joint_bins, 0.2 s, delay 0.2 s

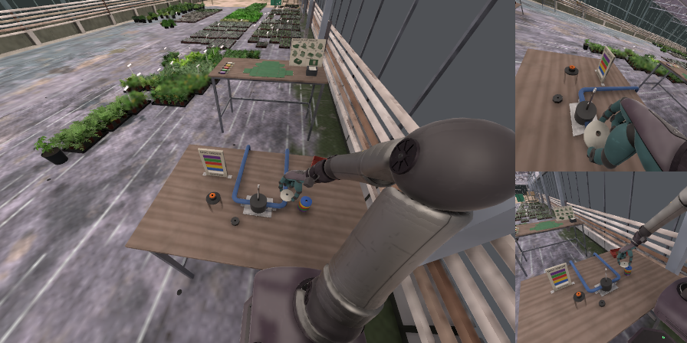R joints 20 19 12 119 -128 -46 90, 427 72 189, -21 18 -96, 67 74 0, 31, tips 16 13 124, 15 75 125, 7 44 63, -10 42 56, -22 42 51. Torso joints 744. Base. Camera 20 160 777, 66 5 -75, 8 -100 0

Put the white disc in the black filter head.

112 139 131 109 119 124 137 43 128 128 128 128 128 128 128 128 128 128 128 128 128 128 128 128 128 128 128
